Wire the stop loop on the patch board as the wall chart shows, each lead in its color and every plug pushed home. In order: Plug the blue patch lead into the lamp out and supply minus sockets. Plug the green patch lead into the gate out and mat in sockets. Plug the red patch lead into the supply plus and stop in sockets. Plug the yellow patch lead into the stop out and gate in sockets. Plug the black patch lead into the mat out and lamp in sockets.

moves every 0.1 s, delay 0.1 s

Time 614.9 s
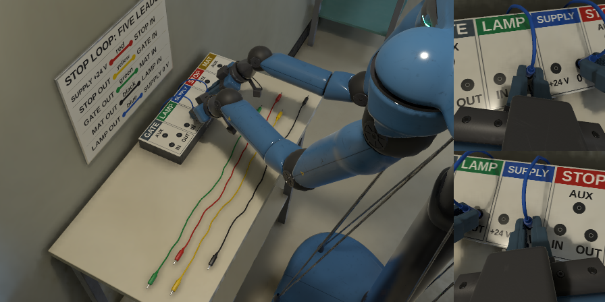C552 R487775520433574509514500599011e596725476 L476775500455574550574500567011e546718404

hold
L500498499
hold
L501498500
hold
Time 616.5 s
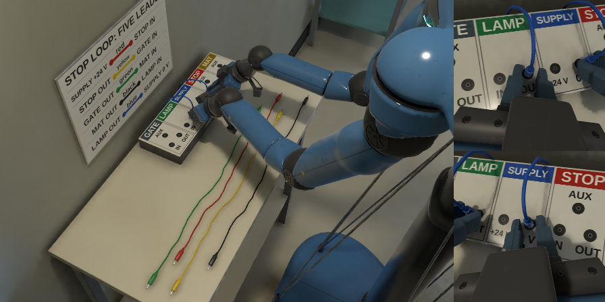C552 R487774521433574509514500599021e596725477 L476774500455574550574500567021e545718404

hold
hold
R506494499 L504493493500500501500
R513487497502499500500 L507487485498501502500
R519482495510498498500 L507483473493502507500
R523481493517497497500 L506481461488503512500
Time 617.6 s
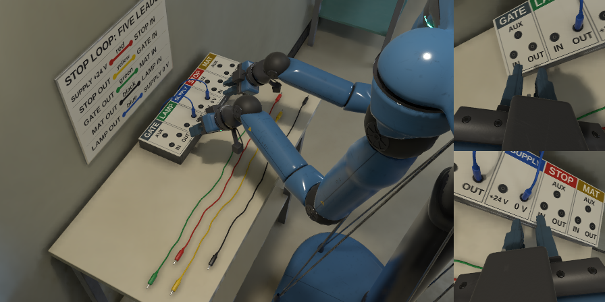C552 R502763515442573537501455589021e610728467 L478763468437573528574544551021e557726386

R515497493519496485500 L492497445476504508500
R514499493518496484500 L491498445476504506500
R514500493517497483500 L490500445475504504500
R513501493515497481500 L490502445475504502500
R512503493513497479500 L489504446475504500500
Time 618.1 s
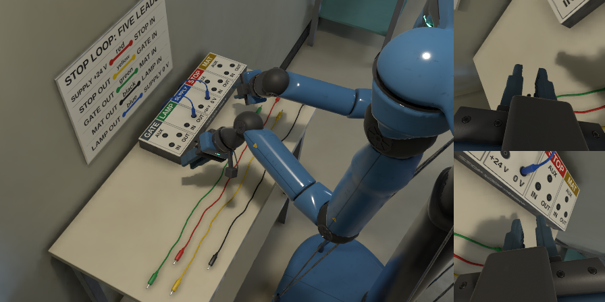C552 R510762511461571558477431568021e612728465 L473762438430571501570569518021e563728376

R511504494512496477500 L489504447474504498500
R511504494511496476500 L489505447473503496500
R511506494508497475500 L489506450473503493500
R510506495506497474500 L490506453474504491500
R509507496504497473500 L491507456475504489500
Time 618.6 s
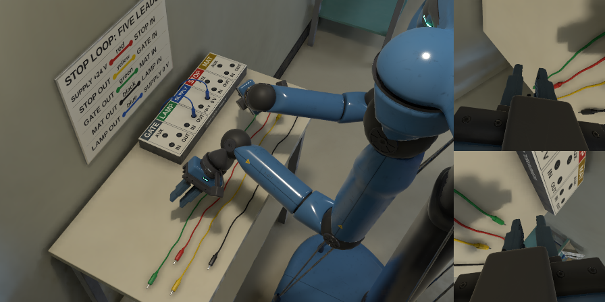C552 R517765508488570571441438552021e605727465 L467765410435570472576562480021e565728372

R509508496502497473500 L491508458476503487500
R509508497499497473500 L491509460477503484500
R508510497497498474500 L491511462478503483500
R508513497495498475500 L492513463481503482500
R507516498493498477500 L492515466484503482500
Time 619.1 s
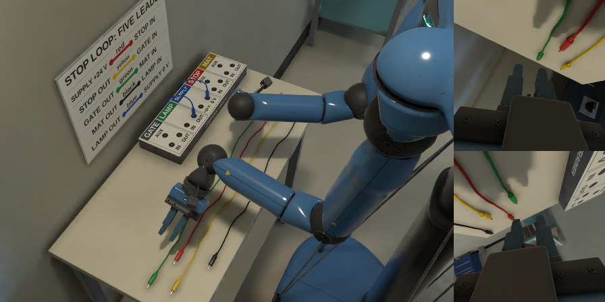C552 R521770506520568571415476547021e591724464 L462770387451568445585524454021e559728375

R506516499494498483500 L494516475489502486500
R504514500496499490500 L497514485493501491500
R502508500497500495500 L499508494497500496500
L501502499499500499500
R501500500
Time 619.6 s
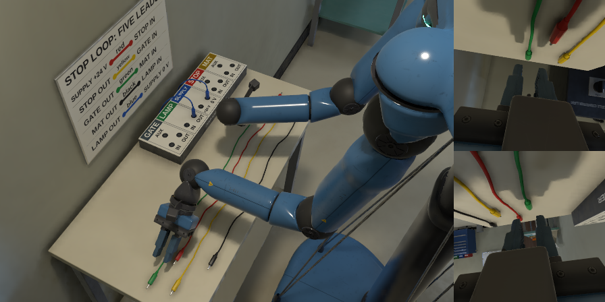C552 R523777506535567565411500546021e582720465 L459777377463567436587500450021e551726378

hold
R501501501 L499500499
R503505506 L495504494500499500500
R505509512 L491508489500498500500
R508511516501499500500 L489510485500497500500
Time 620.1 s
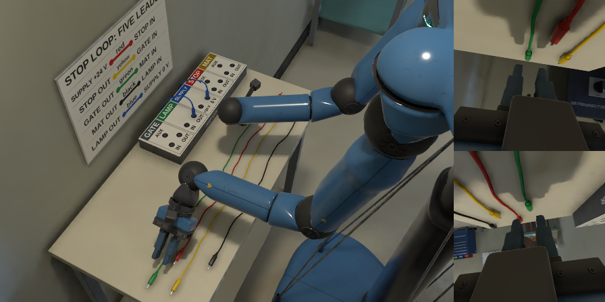C552 R525778508534567565411500547021e582721465 L458778376464567435587500451021e551726378

R509513517 L489512483500497500500
R508514515 L491513486501498500500
R505513511 L494513489
R503511506 L497511493500499500500
R501508503 L499508498
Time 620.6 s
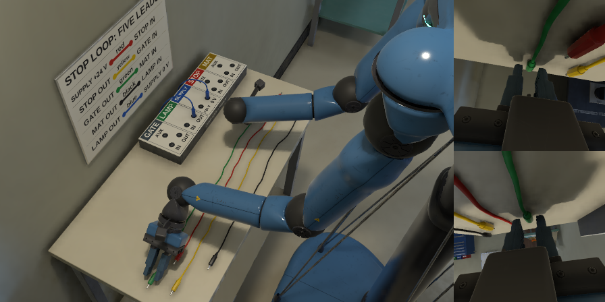C552 R528786515534567566411500546021e584721468 L453785368466567434589500454021e545725378

R501505501 L500505500
hold
hold
R500502500500500500479 L500501500500500500479
hold
hold
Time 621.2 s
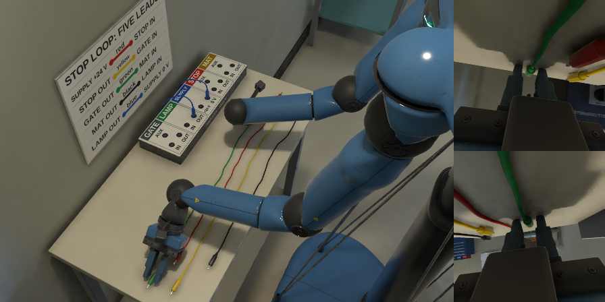C552 R529787516534567567411499546021e583721468 L453787368466567434589500455021e544724379

R499502501
hold
hold
hold
hold
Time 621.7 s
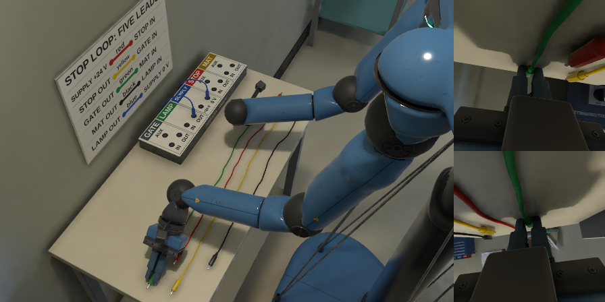C552 R529787515534566566411500546011e584721468 L453787368467567434589500455011e544724378

R498492503500500501500 L499492502501500501500
R497481505500500503500 L498481504502500502500
R496468511502500507500 L496468511504500506500
R495459517505500512500 L493458517507500511500
R493455522507501518500 L491454522510500515500
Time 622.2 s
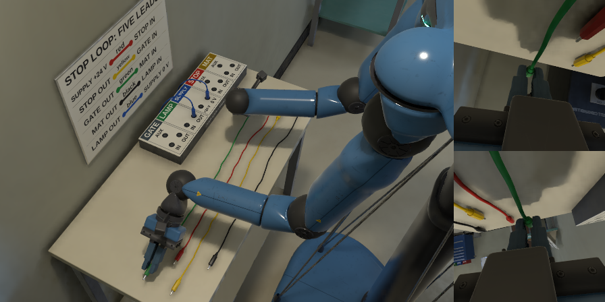C552 R527777519528568568411492546011e588723468 L451777372462568438589509455011e547725378

R490455526508501522500 L489455526513500519500
R488458531507501522500 L487458531514499519500
R487461534505502521500 L485462535515498516500
R486466538503502521500 L485466539515498514500
R486470541502502521500 L485470542515498513500
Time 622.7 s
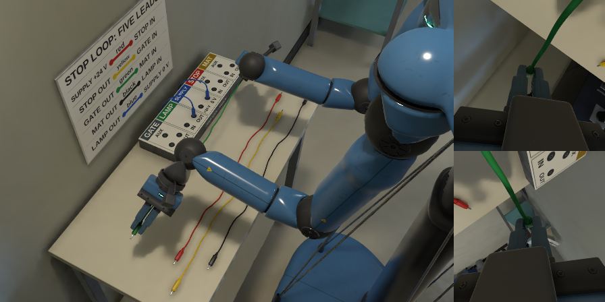C552 R521753535503567575424453545011e595725470 L445753388441567454581547465011e550726378

R485474542501503520500 L484475545516498512500
R482478543500503519500 L481478546516498511500
R477483542499503517500 L478483546515497509500
R473487541499503516500 L475487545514497508500
R471491542498503515500 L472491546513497507500
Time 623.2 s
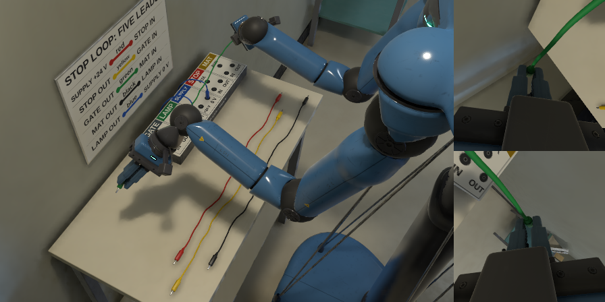C552 R511741559484564575448430549011e590723478 L435741414430564470570570486011e542723386

R471494542497504514500 L472494546514497506500
R471498541496504514500 L473498546514496505500
R472503537495504515500 L477502546515496504500
R479511526494504514500 L489510545515496503500
R487517511493504513500 L504517542514496502500
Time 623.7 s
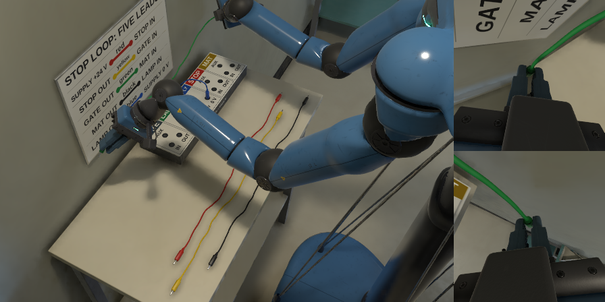C552 R496740581473563573474422557011e578714492 L421740439425564482563577512011e528713400

R499519490493503511500 L523518536512497501500
R509516474493502509500 L538515529511498500500
R516510467491503510500 L545510524513497498500
R518504466488504512500 L547504522517496497500
R515501469484505514500 L542500522521495495500
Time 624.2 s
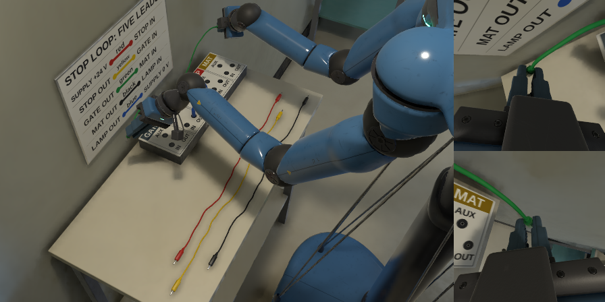C552 R498748572464567565494429570011e583717489 L438748458426567493561571535011e534714404

R510499474480506515500 L536498523524495493500
R507499477478506516500 L530498523526494492500
R505499477477506515500 L528498523526493491500
R504499477477507515500 L527499522525493490500
R504502479478507514500 L526502520525494490500
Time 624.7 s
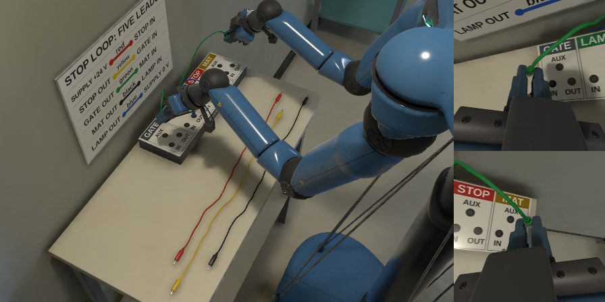C552 R503747558449575542520462590011e593722484 L456747470436575518563537569011e543719399

R504516481480506512500 L522515518522495491500
R503530485482505510500 L518530516518495492500
R499537492488503507500 L510536513513497495500
R496536498493501504500 L503536509507498497500
R496529499496501502500 L499529505504499498500
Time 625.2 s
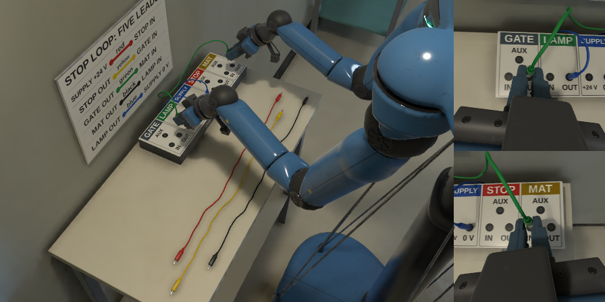C552 R504761550438574524533497594011e599724482 L466760479444574538559503581011e548722394

R498520500 L498520503
R500510499 L499510500
L501502499
hold
R500499500
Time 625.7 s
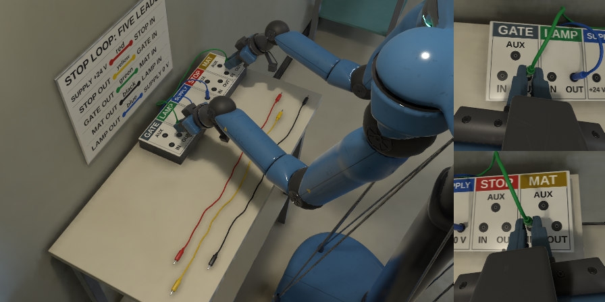C552 R503768550437574523534499594011e599724482 L466767480445573540558500581011e548722394

hold
R499501500 L499502500
R500504500 L500506501
R500506499 L500508501
R501507499 L501508500
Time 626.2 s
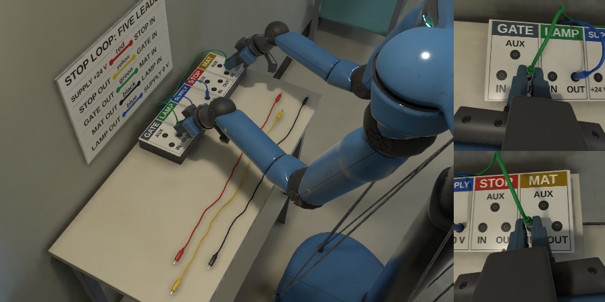C552 R503769550437574523534499594011e599724483 L466769480445573540558500581011e548722394

R501507500 L501507500
R500507500 L500507500
R500506500 L500506500
R500504500
R500503500499500500500 L500503500500500499500
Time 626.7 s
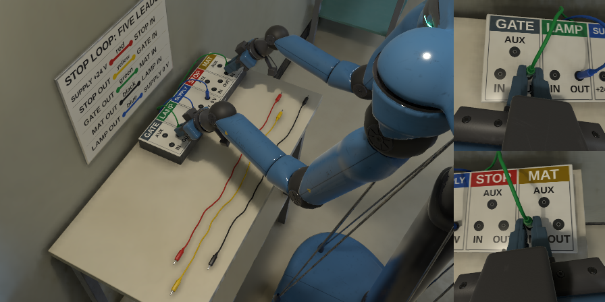C552 R503773550437574523534499594011e599724483 L466772480444573540558500581011e548722395

hold
hold
R500505500 L500505500
R500508500 L500508500
R500510500 L500511500
